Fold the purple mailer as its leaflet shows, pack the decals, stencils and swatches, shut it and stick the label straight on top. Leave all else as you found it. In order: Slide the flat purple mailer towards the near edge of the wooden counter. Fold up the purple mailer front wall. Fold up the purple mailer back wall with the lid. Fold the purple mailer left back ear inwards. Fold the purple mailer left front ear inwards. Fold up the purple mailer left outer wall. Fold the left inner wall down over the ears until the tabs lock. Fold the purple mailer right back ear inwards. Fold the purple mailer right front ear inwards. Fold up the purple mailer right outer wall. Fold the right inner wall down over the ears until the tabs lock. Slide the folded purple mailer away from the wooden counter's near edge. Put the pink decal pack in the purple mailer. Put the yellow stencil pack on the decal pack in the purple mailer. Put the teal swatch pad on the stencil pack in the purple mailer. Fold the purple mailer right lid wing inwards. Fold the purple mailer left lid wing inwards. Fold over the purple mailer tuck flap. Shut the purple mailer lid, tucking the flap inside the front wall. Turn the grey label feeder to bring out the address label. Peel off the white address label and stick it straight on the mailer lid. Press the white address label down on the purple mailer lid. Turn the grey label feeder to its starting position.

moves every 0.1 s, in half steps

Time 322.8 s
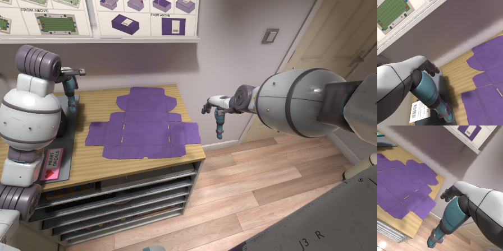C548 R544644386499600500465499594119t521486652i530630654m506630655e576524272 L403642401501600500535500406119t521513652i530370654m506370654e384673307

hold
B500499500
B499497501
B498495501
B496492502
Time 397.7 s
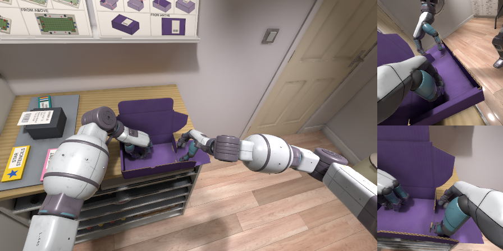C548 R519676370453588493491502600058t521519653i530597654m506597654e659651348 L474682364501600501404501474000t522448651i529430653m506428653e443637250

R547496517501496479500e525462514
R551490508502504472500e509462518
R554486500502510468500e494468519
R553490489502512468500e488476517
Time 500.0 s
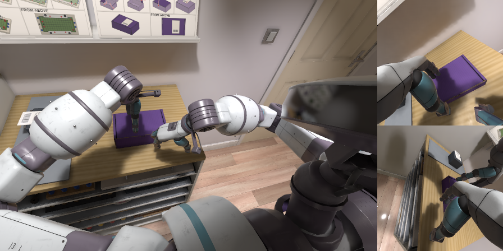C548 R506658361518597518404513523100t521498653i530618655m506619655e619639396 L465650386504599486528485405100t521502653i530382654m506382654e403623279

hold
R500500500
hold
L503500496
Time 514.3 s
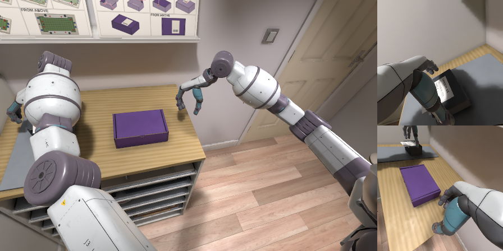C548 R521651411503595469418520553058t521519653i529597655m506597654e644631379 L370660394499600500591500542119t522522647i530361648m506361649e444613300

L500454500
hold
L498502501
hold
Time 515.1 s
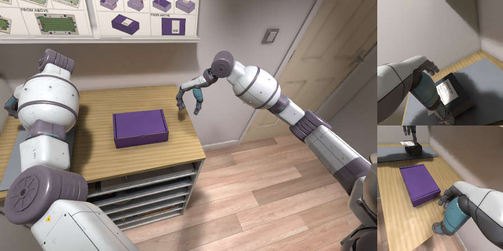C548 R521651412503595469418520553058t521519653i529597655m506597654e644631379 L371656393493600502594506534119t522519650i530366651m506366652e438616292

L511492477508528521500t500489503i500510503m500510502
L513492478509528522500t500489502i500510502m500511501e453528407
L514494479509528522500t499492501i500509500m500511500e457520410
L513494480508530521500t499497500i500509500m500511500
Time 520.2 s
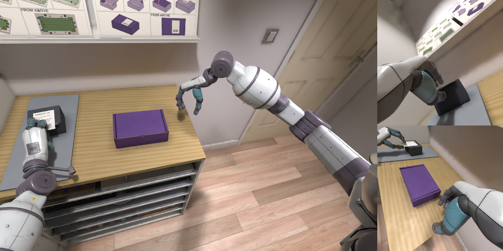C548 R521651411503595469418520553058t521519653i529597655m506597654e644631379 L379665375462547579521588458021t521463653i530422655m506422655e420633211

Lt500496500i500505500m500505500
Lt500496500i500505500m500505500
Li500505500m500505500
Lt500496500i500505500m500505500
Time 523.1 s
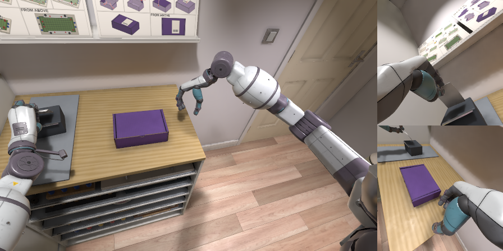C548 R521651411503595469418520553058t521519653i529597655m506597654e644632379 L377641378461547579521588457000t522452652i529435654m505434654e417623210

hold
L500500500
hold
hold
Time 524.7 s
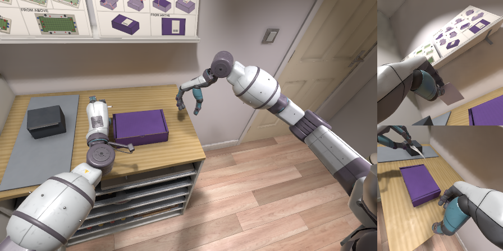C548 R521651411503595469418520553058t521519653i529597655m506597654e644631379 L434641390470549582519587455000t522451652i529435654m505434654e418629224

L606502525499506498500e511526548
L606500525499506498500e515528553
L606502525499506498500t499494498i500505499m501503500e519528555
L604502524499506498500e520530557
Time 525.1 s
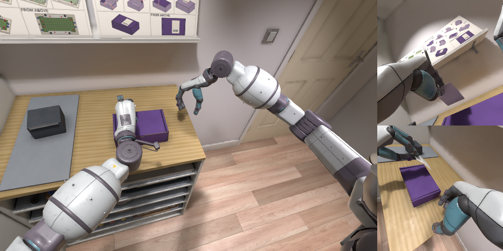C548 R521651411503595469418520553058t521519653i529597655m506597654e644631379 L460641396474550583518586453000t521451652i529435654m506434655e421635235

L597506521e521530556
L572520511500504500500e519528538
L546530502t499495498i500503499m500502499e514524515
L523542488t499494498i500504499
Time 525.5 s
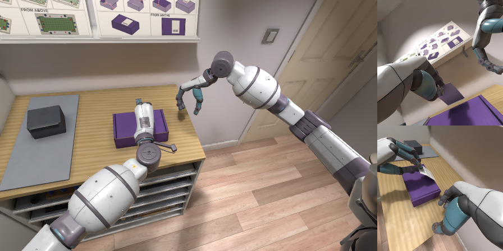C548 R521651411503595469418520553058t521519653i529597655m506597654e644631379 L474646398476550583517586453000t521452652i530435655m506435655e425642243

L509542482t499495498i500503499
L505542479m500501499
L506538481
L506536481e503508483
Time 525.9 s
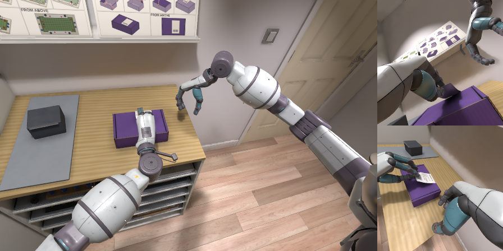C548 R521651411503595469418520553058t521519653i529597655m506597654e644631379 L476655393476550583517586453000t521452652i530436655m506434655e427646240

L504532482e502506486
L501520488
hold
L500498500
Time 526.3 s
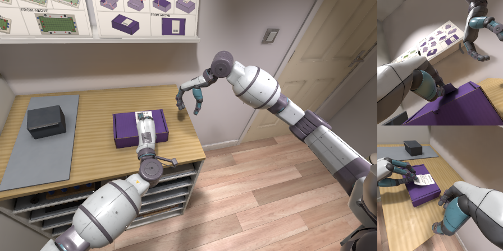C548 R521651411503595469418520553058t521519653i529597655m506597654e644631379 L476658391476550583518587453000t521452652i530436655m506434655e427647238

hold
R493500499502498499500
R455500491507488496500 L501500493500496500500
R414500480513476491500 L503500487497492499500
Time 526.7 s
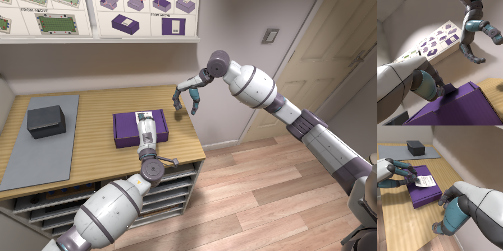C548 R518651411505596471416520551058t521518653i529597655m506597654e640631380 L476658391475550583518587453000t521452652i530436655m506434655e428648238

R392502476517472489500 L501502488492494497500
R390502477517472489500 L497504495487496496500
R394502477517472489500e393470505 L497504504477496494500
R399500477518472491500 L498502510469498491500
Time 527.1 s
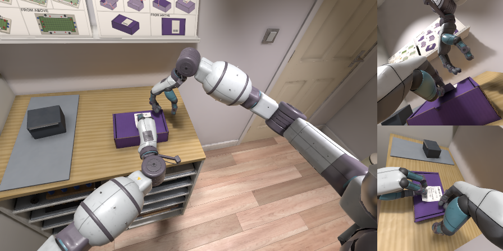C548 R495651406518597485409522534058t521518653i529597655m506597654e615626382 L476660389473559576523581445000t521452652i530436655m506434655e427646239

R409504479516474492500 L497502513463500489500t500494498i500504498e483454533
R421512477513478494500 L497504513465500488500t501493498m500502499e486454534
R453528479510486497500 L499502507479500493500t501492498i500505498m500503499
R485538483
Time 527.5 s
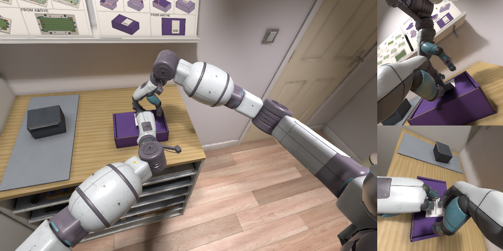C548 R478654402525597498405525521058t521519653i529597655m506597654e598622380 L476661391478576561528565429000t521451652i530435654m506434655e424638245

R503538492 Lt500493498
R502526499
R500524500 L499502503
R499524498500498500500
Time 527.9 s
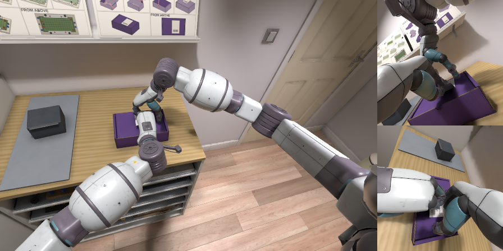C548 R478661401524597498405523521058t521519653i529596655m506597654e599626379 L476661391478577560527564429000t521451652i530435654m506434655e424638246

R502524499
R504532498499500498500i501502500
R504532500
Ri502504501
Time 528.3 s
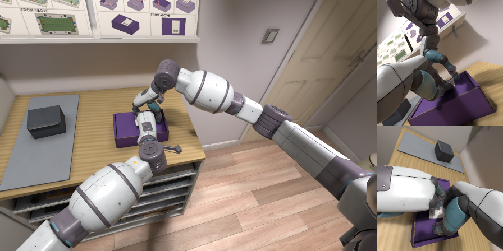C548 R478662401521598499405521521056t521519653i529594653m506596654e600628378 L476661391478576561527564429000t521452652i530435654m506434655e424638245

Ri502505501
Ri502506502m500501501
Ri502507502
Rm499502501
Ri502508502 L497502504
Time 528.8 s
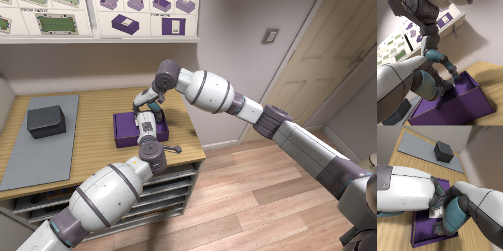C548 R478661401520598499404520522056t521519653i530594654m506597654e601628378 L476661391478576561527564429000t521452652i530435654m506434655e424638245

Ri502509501
Ri502509501
Ri502510501
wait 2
R504532498i502511501 L496500506t501496499i500502499m500502499
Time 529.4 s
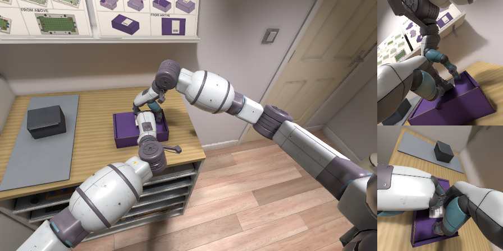C548 R478661401520598499404520522057t521519653i530595654m505597654e601628378 L476661391478576561527564429000t521452652i530435654m506434655e424638245

R504534498m500502500 L496498509t499500500i500501500m500501500
R504536498i502512501 L496498509t500501500i500499500m500499500
Ri502512502 L495498507i500499500
Ri502512502 L496498504t500501500i500498500m500498500
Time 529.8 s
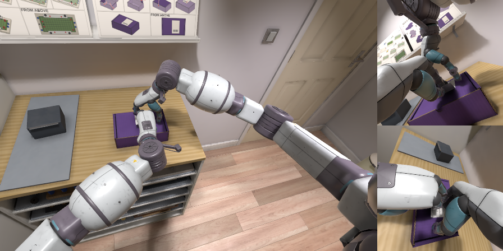C548 R478661401520598499404520522058t521519653i530595654m506598654e601628378 L476660392478576561527564429000t521453653i530435654m506433655e424638246

Ri502513502m501501501 L496496502t500501500i500498500m500498500
Rm500499500 L498494501t500505500i500495500m500495500
Ri502514501m500499500 L499490498t500507499i500492500m500493499
Ri502515501 L500488496t500506499
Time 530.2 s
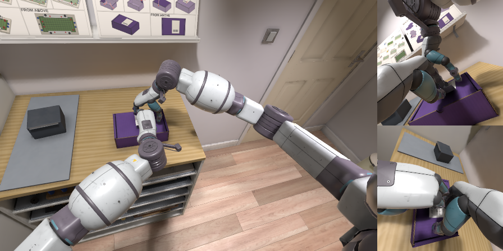C548 R478661401520598499404519522057t521519653i530594655m506598654e601628378 L476659391478577560528564429013t521462654i530429654m506428655e424638246

L500486496t500502499
Ri501516501 L503482492
Ri501517501 L503478487i500499500
Ri500518501 L507476474t501496499
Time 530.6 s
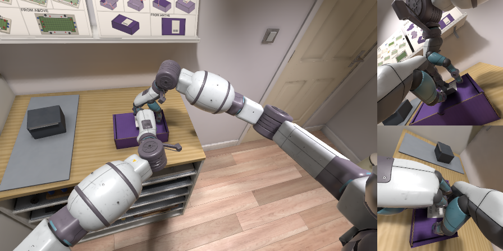C548 R478661400520598498404520521056t521519653i532593655m506597654e601628378 L476657390478576561528565429023t521468654i530425654m505425654e424637245

Ri499520500 L510472462t500493498e487478478
Ri499522500 L503468452t500491498
Ri499523500 L487474446
Ri498522500 L462484447t500498501
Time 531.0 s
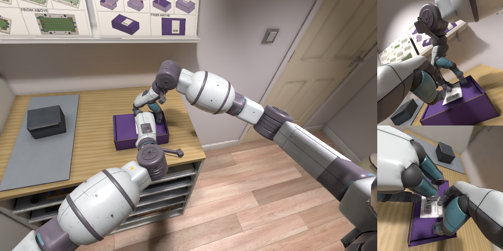C548 R479661399520598498404520520057t521518653i532595654m506597654e601628378 L476651380478576561527565429016t522461652i530425654m505425654e421633238

Ri497521500 L441482445497500499500t500499501
L434480439e476444407
Ri496522500m500501501 L440480443e480442411
Ri496523500 L462490468
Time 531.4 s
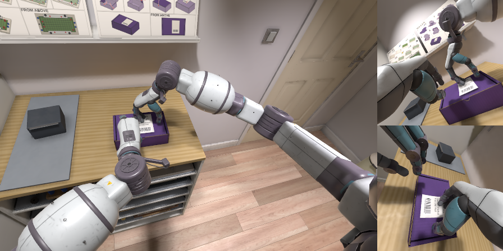C548 R478661399520598498404520520057t521518653i531595654m506597654e601628378 L464646366478576561527565429015t522460653i530425654m505425654e416622219

Ri496523500 L484500495
Ri496523500
Rm500502500
Rm500501500
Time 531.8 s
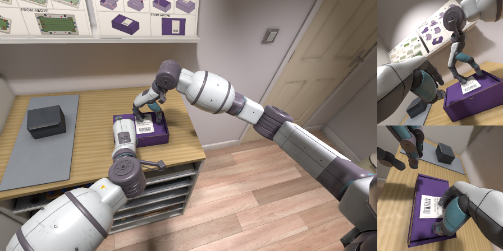C548 R478661400520598498404520520059t521519653i529598655m506598655e601628378 L463645364478577560527564428015t522460653i530425654m505425654e416620216

hold
Ri498520499 L495508507
Rm500499499 L492510511
Ri499519499
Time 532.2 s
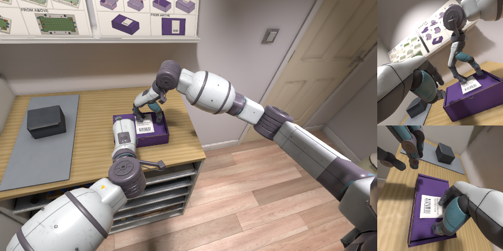C548 R478661399520598498404519520060t521518653i529599655m506598655e601628378 L463646364478577560527564428015t522460653i530425654m505425654e416621216

Ri499519500
Ri499518500 L496506506
Ri499518500
R502534508 Lt500502500i500498500m500498500
R502514504500502496500 Lt500505500i500494500m500494500
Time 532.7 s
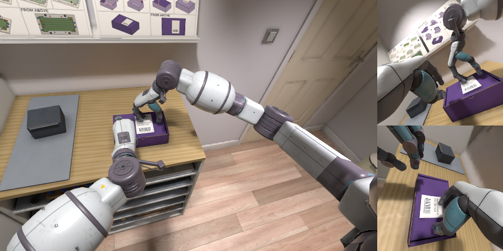C548 R479661400520598498404519520060t521518653i529599655m506597654e601628378 L462646365478577560527564428017t522461653i530424654m505423654e416621217

R503492496499500498500i499517500 Lt500509500i500491500m500491500
R504480489501502493500i500513500 Lt500510500i500490500m500490500
R505474479503504487500i501497500 Lt500511500i500489500m500489500
R512478461502502490500i501485500e498478505 Lt500511500i500489500m500489500
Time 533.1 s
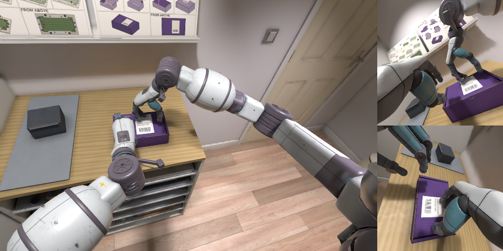C548 R479657398522597498405522521067t521518653i529613655m506597654e601627379 L462646366478577560527564428039t521471653i530412654m505412654e416621217

R516488447i501485500 Lt500511500i500490500m500490500
R515498450i500490499
R513512458
R508520471i500498500
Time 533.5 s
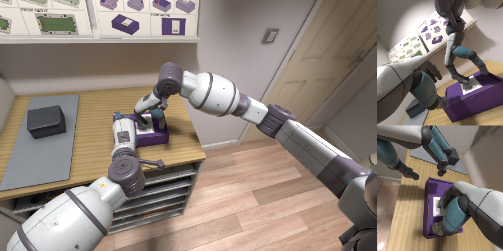C548 R483656387524597499405523521059t521518653i529598654m506597654e604627379 L462646366478577560527564428059t521482653i530403654m505402654e416621217

R504526485
R501530493
R502530499
R501520502
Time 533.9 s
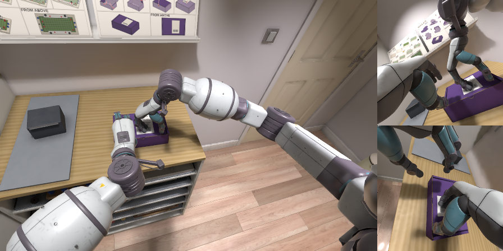C548 R483661385524597499405524521058t521518653i530596654m506597654e605630378 L462646366478577560527564428060t521482653i530403654m505402654e416621217

Ri500501500
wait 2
Ri500502500
Ri500503501
L502500499
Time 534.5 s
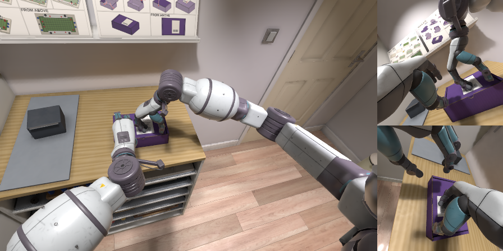C548 R483662385523597499405523521057t521519653i530596654m506597654e606631378 L462646365478577560527564428060t521482653i530403654m505402654e416621217

L503498496
Ri500504501
hold
hold
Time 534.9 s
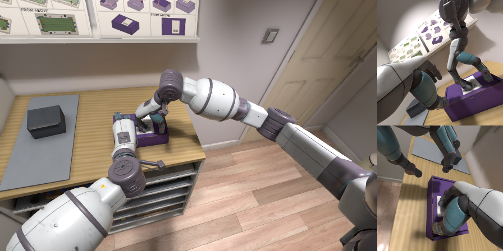C548 R483662385523597499405522521058t521519653i530596655m506597654e606631378 L462646365478577560527564428060t521482653i530403654m505402654e416620216

R503490501t500498500i501507500m500502500 L478474496t500501500i500498500m500499500
R503468501t500494500i501512500m500506500 L454448494499498498500t500505500i500495500m500495500
R504444503499502498500t500491500i500511499m500509500 L443450497497490495500t500508500i500492500m500492500
R510436506497504499500t500490500i500508499m500510500e500464513 L442472504497480490500t500510500i500490500m500490500
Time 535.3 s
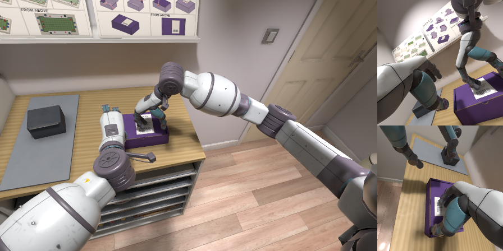C548 R484653385524597498405524522074t521512653i530608654m506605654e605628379 L453638364477578558533562429072t521488653i530396654m505396654e415615213

R531452518495508503500t500489500i499507500m500510500 L443494515496472488500t500511500i500489500m500489500e498500528
R551478530491514504500t500493500i500504500 L441506525494468487500t500511500i500489500m500489500e499506543
R565494537489518505500 L441508530493466486500t500511500i500490500m500489500
R569500539489518505500 L440510528493466486500t500511500i500490500m501490500
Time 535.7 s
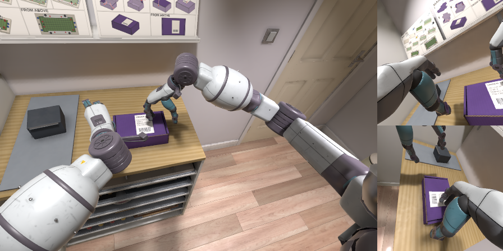C548 R495648391519598490407522530089t521503653i530613654m506613654e615626381 L440639369474583549555554437101t521502653i530381655m505381654e414616220

R570498537489518505500 L437510525493466486500t500511499i499491500m501490500
R569498535489518505500 L437510525494466487500t500510498i500490499m500490500
R567498536489518505500 L438510524494466487500t500510497i500490497m500489498
R568500538489518505500 L439510526493464486500t500510495i500490495m500489496e507506559
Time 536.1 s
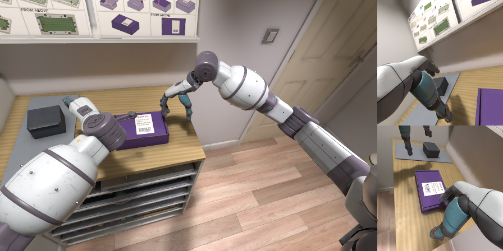C548 R510648398513597480411520541089t521503653i530613654m506613654e630629381 L426641373473589538575544451119t521516651i530368652m506368653e416619231

R568498538489518505500 L437512527493464486500t500511495i500491495m500491495e508504561
R570500537487518506500 L437510527494466487500i500495497e510506560
R569500535487518506500 L437512525494466487500t500502498e513508561
R564498533491516504500 L437508525494466487500e513504563
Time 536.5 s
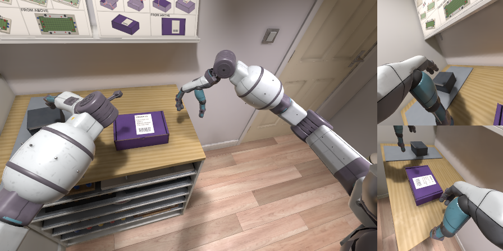C548 R524647406505595470417520551089t521503653i530613654m506613654e645631379 L412643379475593526590533470119t521523647i530362649m506361649e418620244

R539498521495510503500 L437510525494466487500e516502563
L435512526493466486500e518500567
L432510525493466486500
L434512524494466487500
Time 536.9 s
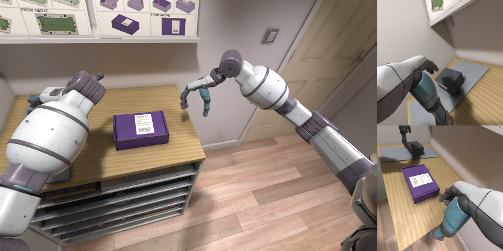C548 R527647408503595469418520553089t521503653i530613654m506613654e650631378 L398646384481597515598520492119t521522646i530362649m506361649e421620257

L435508526494466487500
L435508526494466487500
L437510525494466487500
L436512523494466487500
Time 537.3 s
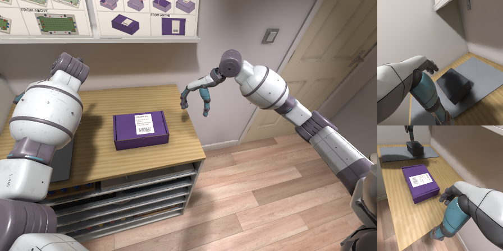C548 R528647408503595469418520553089t521503653i530613654m506613654e649631378 L385648389490599507598509517119t521522646i530362649m506361649e427618274

L434510524495466489500
L434512524495468489500
L444514521496472491500
L453518517496476493500
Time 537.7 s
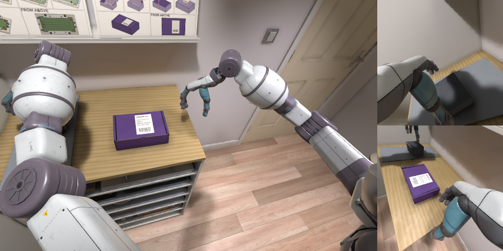C548 R527647408503595469418520553089t521503653i530613654m506613654e649631378 L372651394499600501592500538119t521522646i530362649m506361649e438611293

L470532511496484497500
L487550504498492501500
L494546501
hold
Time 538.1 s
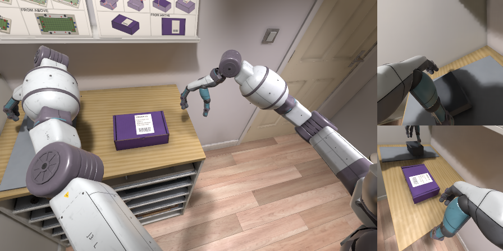C548 R528647408503595469418520553089t521503653i530613654m506613654e650631378 L369659395500600500590500543119t521522646i530362649m506361649e446608303

L500502500
hold
hold
hold
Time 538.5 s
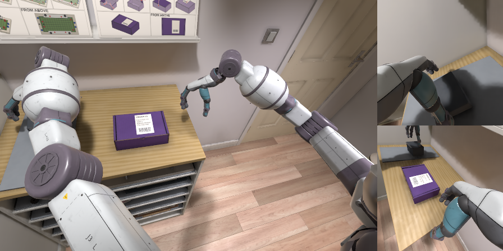C548 R528647408503595469418520553089t521503653i530613654m506613654e649631378 L369659395500600500590500543119t521522646i530362649m506361649e445609302

L499518503
L501534502
L501544502
L501544502
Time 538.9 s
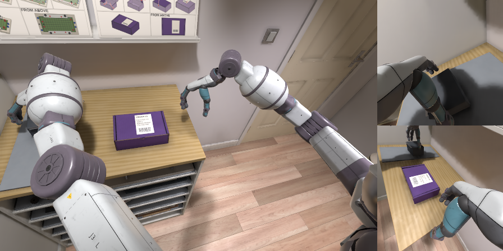C548 R527647408503595469418520553089t521503653i530613654m506613654e649631378 L369666395500600500590500543119t521522646i530362649m506361649e447611303

L500546500
L499544498
L500526500
hold
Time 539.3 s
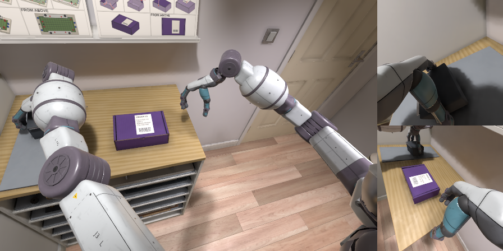C548 R528647408503595469418520553089t521503653i530613654m506613654e649631378 L369674395500600500590500543119t521522646i530362649m506361649e448615304

hold
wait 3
Lt500498502i500504502m500503502
Lt500494504i500508504m500507504
Lt500492505i500510505m500510505
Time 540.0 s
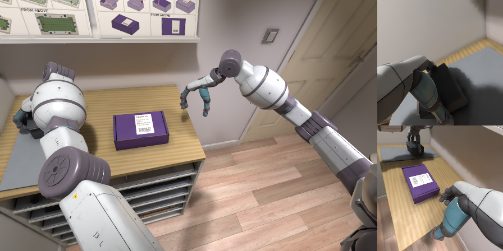C548 R528647408503595469418520553089t521503653i530613654m506613654e649631378 L369674395500600500590500543119t521522648i530365650m506364651e448615304

Lt501501499i500499500m500511504
Lm500510502
Lt501481506i499512504m500500499
L500502500t500472508i499518505m500500499
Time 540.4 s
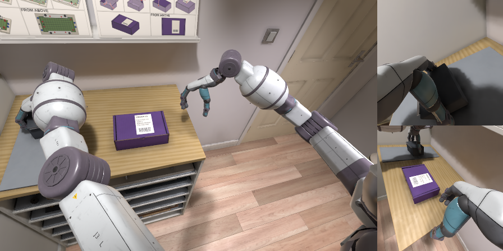C548 R528647408503595469418520553089t521503653i530613654m506613654e649631378 L369673395500600500590501543119t522523647i530364650m506375655e448615304

Lt500464508i499522506m500504500
Li500522506
Lt500469506i499521506
hold
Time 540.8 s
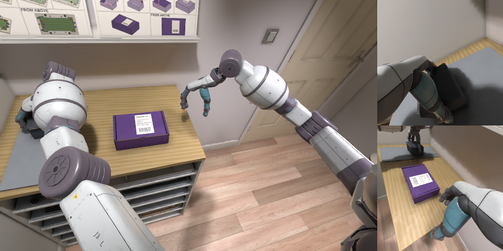C548 R528647408503595469418520553089t521503653i530613654m506613654e650631378 L370673395500600500590500543119t520516650i530365651m506373654e448615304

Lt501470506
L497500499499502498500e495490494
L497494499499508498500e483496484
L497490499500516500500e471510465
